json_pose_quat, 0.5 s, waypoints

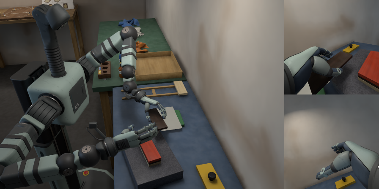R 504 -241 314, 36 92 -13, 87 -28 42, 81, tips 13 -10 103, 18 89 104, 3 90 105, -11 90 102. L 498 14 136, 30 -59 -75, -95 -17 -25, 56, tips 17 -14 105, 18 -82 105, 3 -82 105, -11 -71 103. Base. Camera 663 -839 874, -21 80 -57, 97 23 -3
{"right": {"position": [0.504, -0.241, 0.314], "rotation": [0.246, -0.516, -0.547, -0.612], "gripper": 0.081, "thumb": [0.013, -0.010, 0.103], "index": [0.018, 0.089, 0.104], "middle": [0.003, 0.090, 0.105], "ring": [-0.011, 0.090, 0.102]}, "left": {"position": [0.498, 0.014, 0.136], "rotation": [0.122, 0.690, -0.632, 0.332], "gripper": 0.056, "thumb": [0.017, -0.014, 0.105], "index": [0.018, -0.082, 0.105], "middle": [0.003, -0.082, 0.105], "ring": [-0.011, -0.071, 0.103]}, "base": [0.000, 0.000, 0.000]}

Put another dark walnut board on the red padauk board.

{"right": {"position": [0.504, -0.242, 0.314], "rotation": [0.245, -0.515, -0.547, -0.612]}, "left": {"position": [0.502, -0.104, 0.125], "rotation": [0.111, 0.702, -0.618, 0.337], "gripper": 0.042, "thumb": [0.015, -0.020, 0.104], "index": [0.018, -0.083, 0.105], "middle": [0.003, -0.083, 0.105], "ring": [-0.010, -0.066, 0.102]}}
